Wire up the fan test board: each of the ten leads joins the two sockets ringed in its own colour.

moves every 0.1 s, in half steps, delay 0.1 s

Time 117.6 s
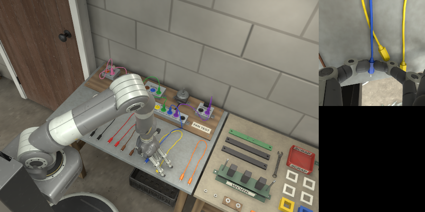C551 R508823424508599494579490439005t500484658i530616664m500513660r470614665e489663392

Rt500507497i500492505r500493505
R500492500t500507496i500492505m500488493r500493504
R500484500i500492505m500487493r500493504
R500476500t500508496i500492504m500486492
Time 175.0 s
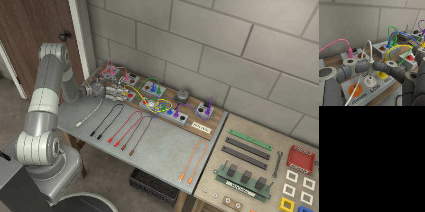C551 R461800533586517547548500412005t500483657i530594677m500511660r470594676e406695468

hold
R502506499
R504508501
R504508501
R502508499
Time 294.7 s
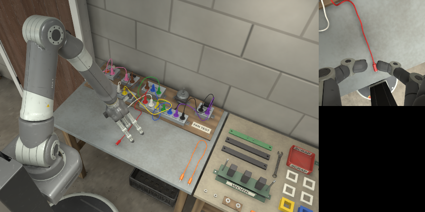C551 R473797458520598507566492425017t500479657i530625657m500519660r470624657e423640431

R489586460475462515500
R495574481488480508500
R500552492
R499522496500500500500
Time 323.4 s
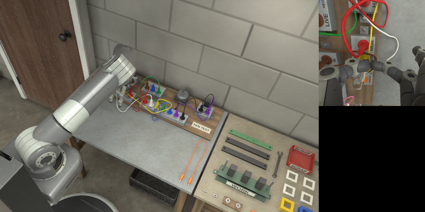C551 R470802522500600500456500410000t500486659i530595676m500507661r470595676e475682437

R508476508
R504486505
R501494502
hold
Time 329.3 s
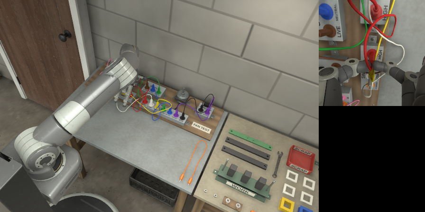C551 R478803524500600501456501410002t500486657i530616665m500511660r470613667e477686437

R502526499
R502522499t500510495i500504497m500481490r500499500
R502516499
R502508499t500511495i500503497m500480489r500498501
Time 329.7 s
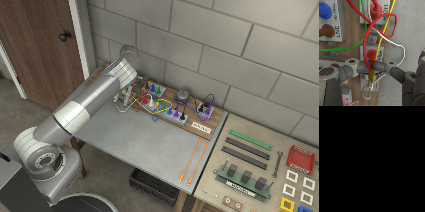C551 R478804524500600501456501410002t500486656i530611668m500512659r470615665e477687438

Rm500479489r500494504
R502508499t500512494m500478488r500493505
hold
Rt500513493i500504497m500477486r500496503
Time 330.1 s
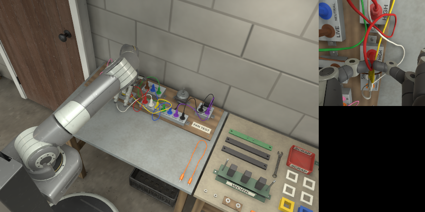C551 R478803524500600500456500410001t500486657i530609669m500511660r470610668e477687437

R502508499i500505496
R502504499t500509495i500509494m500482489r500502499
R502500499t500499498i500508494m500496495r500510493
R502498499t500491500i500515488m500508499r500512491
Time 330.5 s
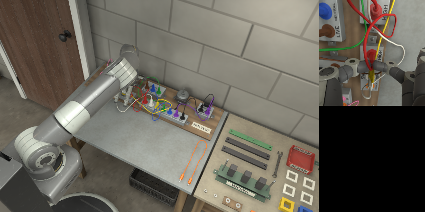C551 R478803524500600500456500410001t500487657i530609669m500511660r470607671e477687437

R502496499t500489501i500511491m500511500r500511492
R500494500t500489501m500513501r500510491
R498494501t500495501i500505496m500506501r500507494
R500490500i500504496
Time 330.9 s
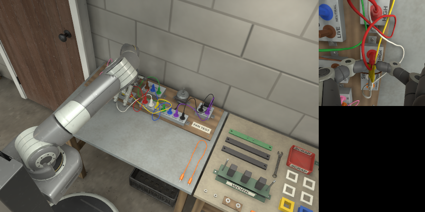C551 R478802524500600500456500410019t500478657i530621660m500520660r470620661e477686437

R500482500i500503497
R500468500
R500458500e501482489
R500450500e510488483
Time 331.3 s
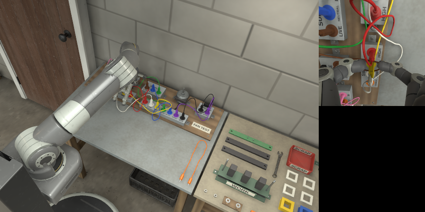C551 R478798524500600500456500410023t500476658i530625657m500522660r470625657e477684436

R501444498e511488480
R502440499e504480484
R500442500
R500462500
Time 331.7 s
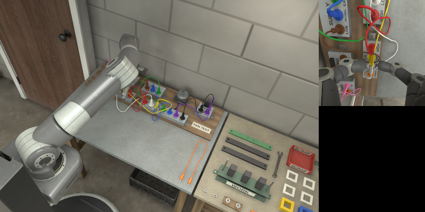C551 R478786524500600501456501410023t500476658i530625657m500522660r470625657e478680432

hold
R500500500
hold
R499500498
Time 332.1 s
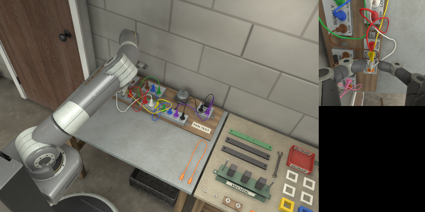C551 R478781524500600500456500410023t500476658i530625657m500522660r470625657e478677431

R512504478501494489500t500501500m500499500
R528508451502486479500
R540510427504476470500
R548514414507468465500
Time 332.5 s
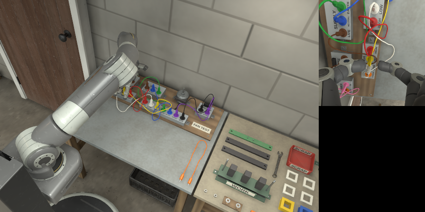C551 R481782519508600501461504408022t500476658i530625657m500522660r470625657e478673428

R549514416509464466500e502442433
R544514421510466470500e502452435
R541512426510468476500e504460439
R539512431509468481500e506468440
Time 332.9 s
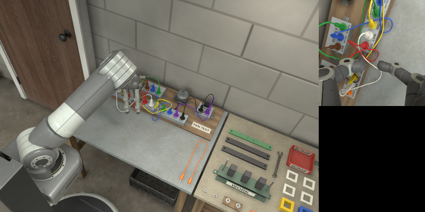C551 R492785501531594513488517402021t500476658i530625657m500521660r470625657e478660414

R538512435510468485500e511476437
R538512435509470489500e516486433
R540512435508472492500e523494425
R540514435509472493500e530504415
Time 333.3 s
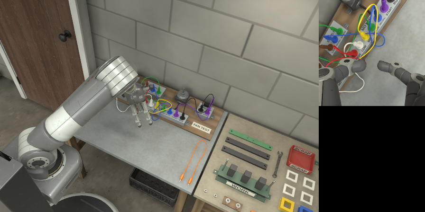C551 R500788487537589528514525404021t500476658i530625657m500521660r470625657e480654400

R546516427509468495500
R551516417510464497500
R556518410506462500500
R559520408502458499500
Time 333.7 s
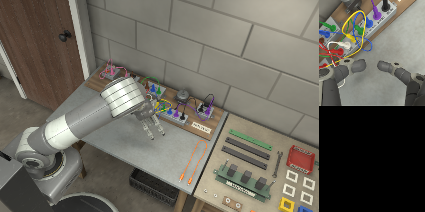C551 R510791471532585542538530412021t500476658i530625657m500521660r470625657e486656378

R559520413498456499500
R555518416493458498500
R554520418485458498500
R554520418478454496500
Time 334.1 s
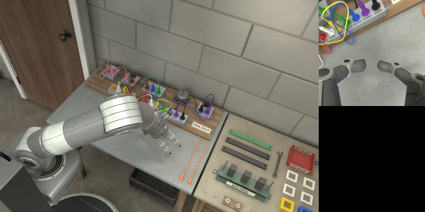C551 R522795451518585549564528428021t500477658i530625657m500521660r470625657e485655366

R558520417471452494500
R560524410464452491500
R563528407459456489500
R563532407455460488500
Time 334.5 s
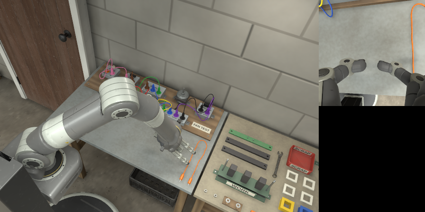C551 R534801431506593535587512452021t500477658i530625657m500521660r470625657e483653380

R560538410455466488500
R557546413457474489500
R548550428466482491500
R533552455482492495500
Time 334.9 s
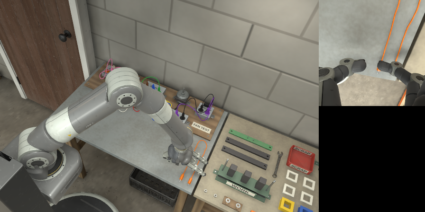C551 R547809410508599506597494476021t500477658i530625657m500521660r470625657e486659394

R516540477493498496500
R506520492
hold
hold
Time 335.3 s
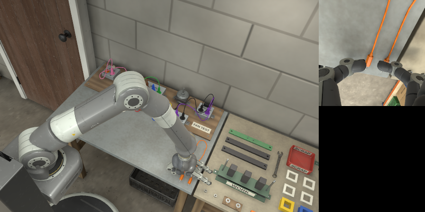C551 R551817402510599499598490481021t500477658i530625657m500521660r470625657e490666398

hold
hold
R500514500500490500500
R498526501500482500500
